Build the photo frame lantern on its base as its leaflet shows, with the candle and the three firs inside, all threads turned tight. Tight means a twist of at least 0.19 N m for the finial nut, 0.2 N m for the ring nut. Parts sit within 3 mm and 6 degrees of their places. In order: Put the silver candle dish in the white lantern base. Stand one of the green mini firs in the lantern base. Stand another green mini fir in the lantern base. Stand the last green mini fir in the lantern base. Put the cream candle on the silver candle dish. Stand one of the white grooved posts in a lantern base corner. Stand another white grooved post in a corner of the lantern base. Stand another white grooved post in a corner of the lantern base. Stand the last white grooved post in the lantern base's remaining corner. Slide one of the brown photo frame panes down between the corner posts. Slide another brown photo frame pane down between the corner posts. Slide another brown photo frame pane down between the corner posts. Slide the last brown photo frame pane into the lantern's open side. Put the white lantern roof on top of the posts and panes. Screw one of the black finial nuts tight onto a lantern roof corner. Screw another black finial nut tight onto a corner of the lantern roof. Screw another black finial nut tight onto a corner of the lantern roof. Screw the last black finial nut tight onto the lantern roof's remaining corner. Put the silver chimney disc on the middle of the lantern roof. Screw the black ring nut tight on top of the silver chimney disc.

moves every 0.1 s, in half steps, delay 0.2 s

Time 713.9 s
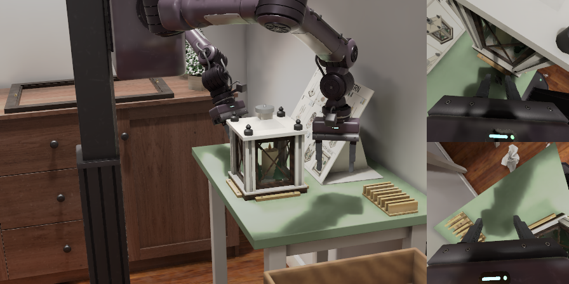C518 R566639611500600500403500525066e527531560 L511649694538587467435499424030e459560785

L497508501500498500500
hold
hold
hold
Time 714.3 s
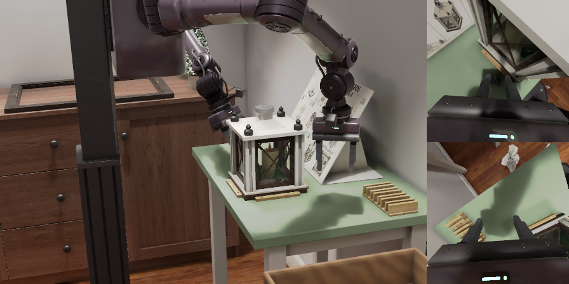C518 R566639611500600500403500525066e527531560 L511652694541587471442500418030e459562784

hold
L498500499
R497498501 L499500497
L499500497
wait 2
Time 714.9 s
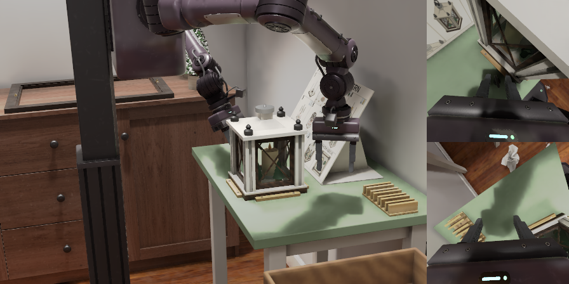C518 R566639611500600500403500525066e527531560 L511652694541587471442500418030e460562784

L497510501
L497524501
L497540501
L497548501
L498540499
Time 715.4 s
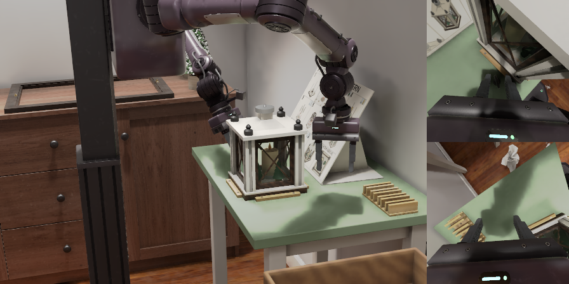C518 R566639611500600500403500525066e527531560 L511656694541587471442500418030e460565782

L497528501
L497516501
hold
hold
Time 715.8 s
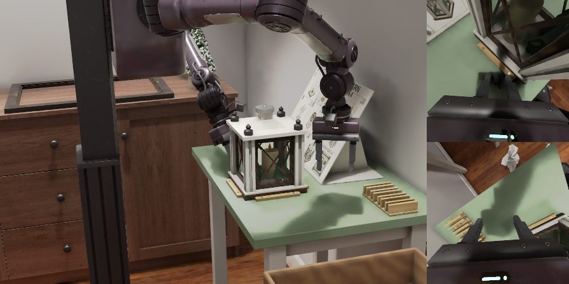C518 R566639611500600500403500525066e527531560 L511664694541587471442500418030e461568781

L497498501500500500470
hold
L500498500
hold
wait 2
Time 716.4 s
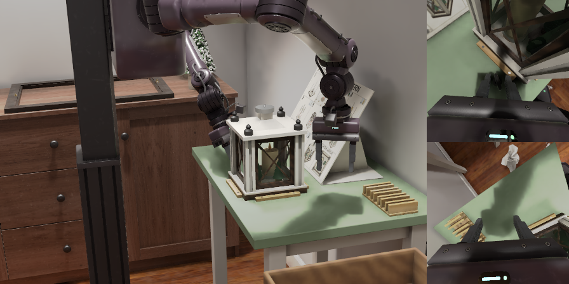C518 R566639611500600500403500525066e527531560 L511664694541587471442500418023e461568781

hold
hold
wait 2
L497484501
L497466501e500482509
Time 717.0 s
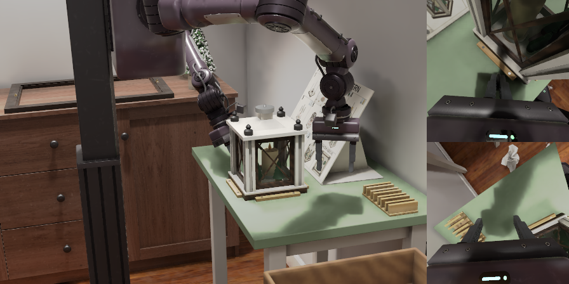C518 R566639611500600500403500525066e527531560 L511664694541587471442500418006e461568781

L498438499e499470515
L498416499e493464517
L498404499e492462516
L500400500e497460514
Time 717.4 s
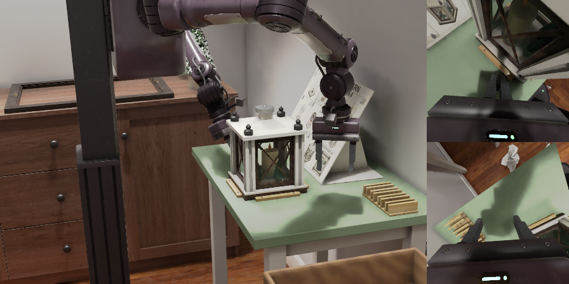C518 R566639611500600500403500525066e527531560 L511654694541587471442500418006e460562784

L511400501e513462509
L523404503e528466503
L541412508e539466498
L557418507e548466494
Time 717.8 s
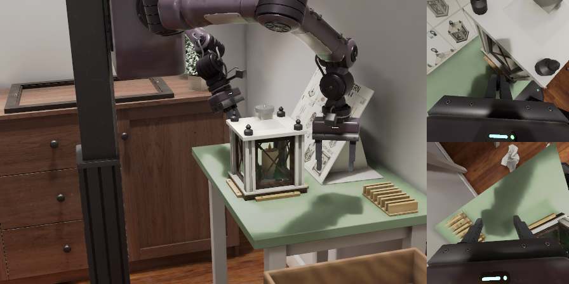C518 R566639611500600500403500525066e527531560 L513632694541586471442500419006e461554786

L570426505e554470488
L576434502e554476483
L578438494e560476477
L576442481
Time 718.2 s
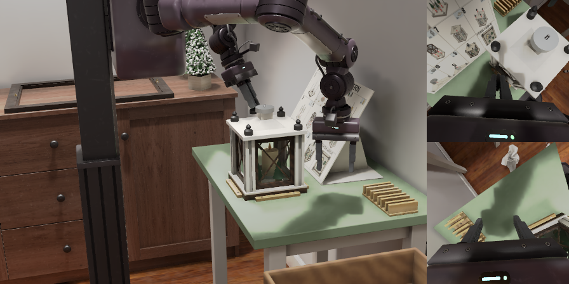C518 R566639611500600500403500525066e527531560 L527615696541587471442500419006e471547784

L557450465501498498500
L531458449
L501468430
R497498501 L474476416e573480443
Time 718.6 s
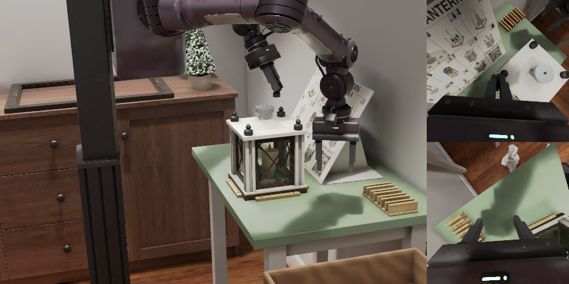C518 R566639611500600500403500525066e527531560 L541603690541587471443500418006e486543776

L455484413e571462438
L445492419e563444432
L449498437e548456439
L460502456e534482452
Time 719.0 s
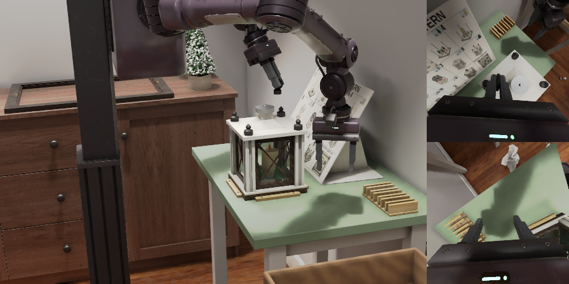C518 R566639611500600500403500525066e527530560 L536599672541586472443501418006e502534762

L475508478
L489512494
L495510502
hold
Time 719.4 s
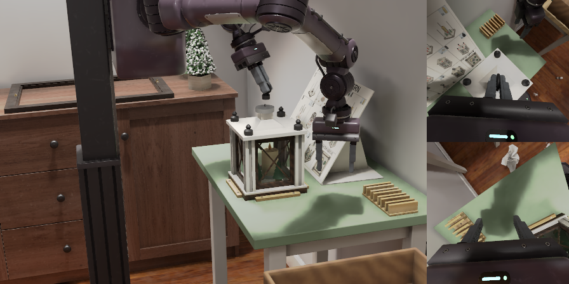C518 R566639611500600500403500525066e528531561 L529600663541587472443501418006e507533755

hold
hold
hold
hold
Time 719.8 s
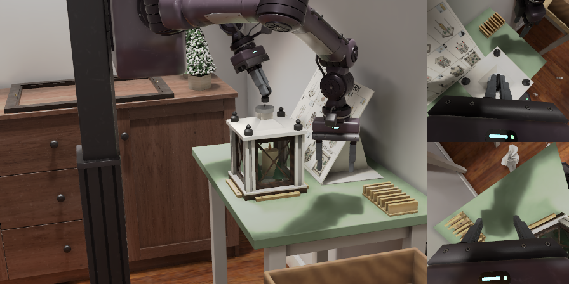C518 R566639611500600500403500525066e527531560 L529601663541587472443500418006e507533755

L498498504
hold
L496498503
hold
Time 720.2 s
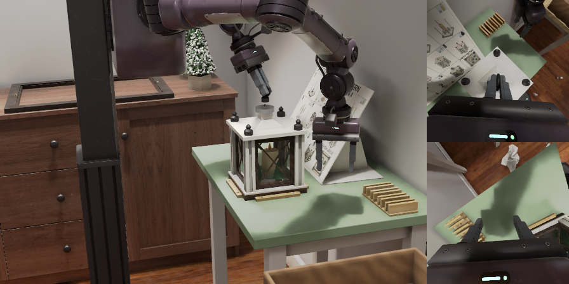C518 R566639611500600500403500525066e527531561 L529601663541587472443500418006e507533756

L497498501500498500500
hold
L496502503
L495506502499500502500
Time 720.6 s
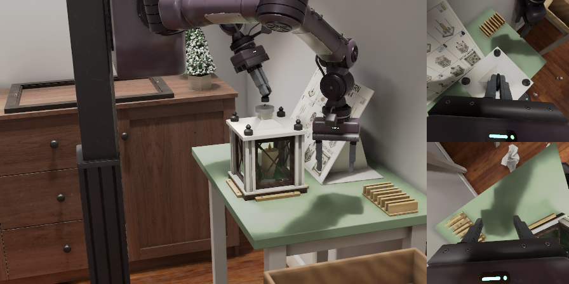C518 R566639611500600500403500525066e527531560 L529601663541587472444500417006e507533755

L495510502
L496510503
L499508502
L497508501
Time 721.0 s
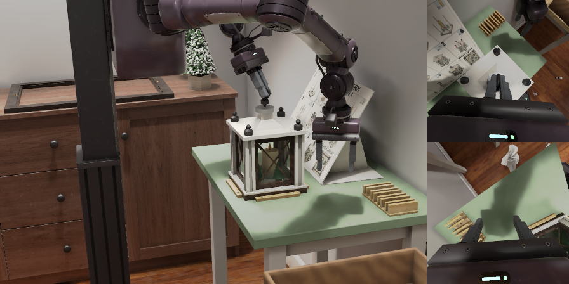C518 R566639611500600500403500525066e527531560 L528604664541587472444500417006e507535756

hold
hold
L497502501500500500540
L497502501502500501540
L497502501502500501540
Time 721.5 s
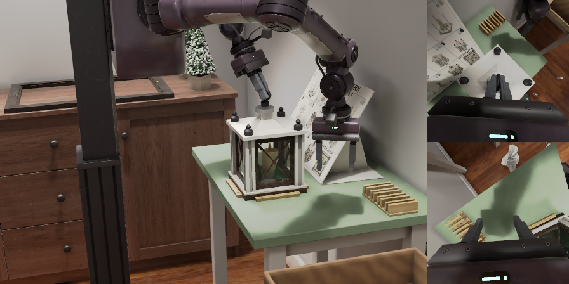C518 R566639611500600500403500525066e527531561 L528604664541587472444500417006e507535756

L497502501500500500540
L497500501500500500529
hold
hold
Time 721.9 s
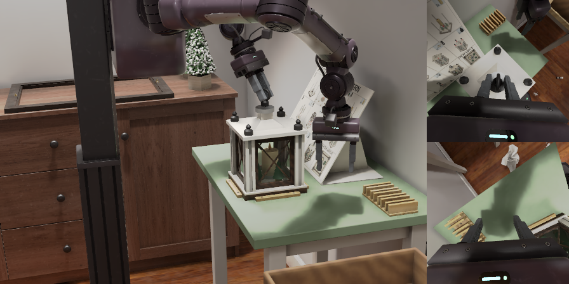C518 R566639611500600500403500525066e527531561 L529605664541587472444500417041e507535755

hold
hold
L496500500503500506500e505486491
L495500502509500514500e510470481
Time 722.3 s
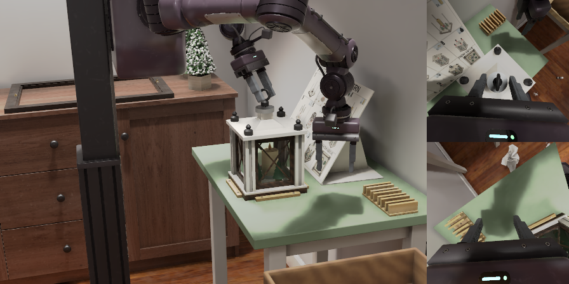C518 R566639611500600500403500525066e527531560 L528605664541587472444500417048e507535755

L496500503513500518500e514460469
L495500504516500525500e514456465
L494500503519500528500e515452454
L494500503519500528500e513450450
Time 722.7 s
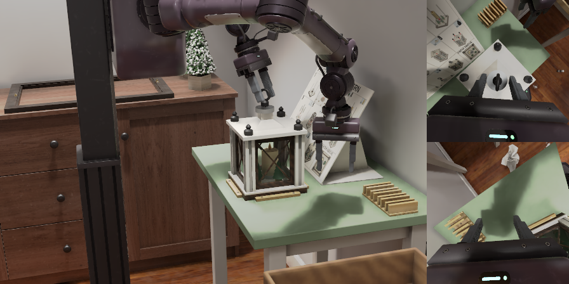C518 R566639611500600500403500525066e527531560 L528605664528594481444500417048e510527749

L494500503518500525500e510456451
L493500505518500525500e509464448
L493500505516500522500e507472456
L495500504509500516500e503480468
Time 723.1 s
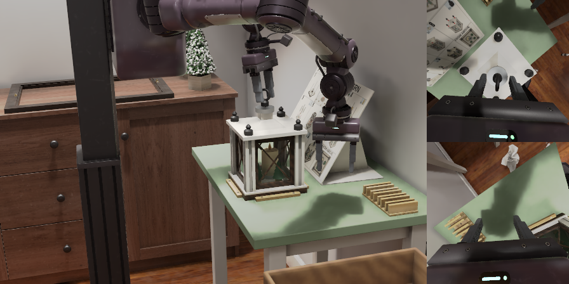C518 R566639611500600500403500525066e527531560 L527606664507600495444500417048e512517738

hold
L497498501502500501500
hold
hold
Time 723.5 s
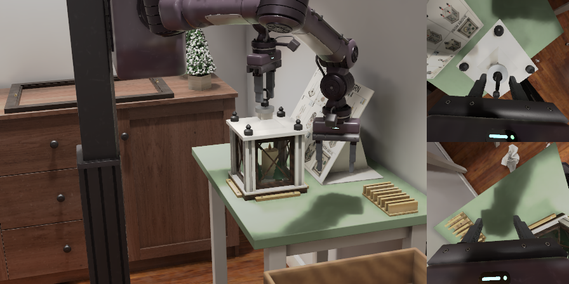C518 R566639611500600500403500525066e527531560 L527606665500600500444500417048e513514734

hold
L498498504500500500460
L498498504500500500460
L497500501500500500460
L497500501
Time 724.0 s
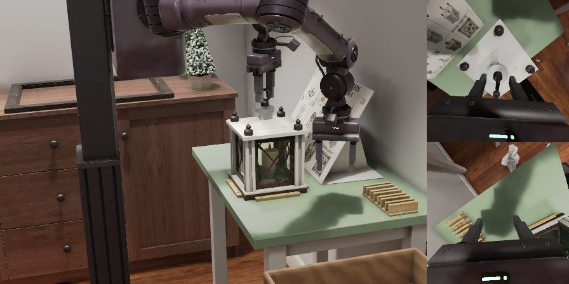C518 R566639611500600500403500525066e527531560 L527606665500600500444500417048e513514734

L496500503500500500464
L496498503
hold
hold
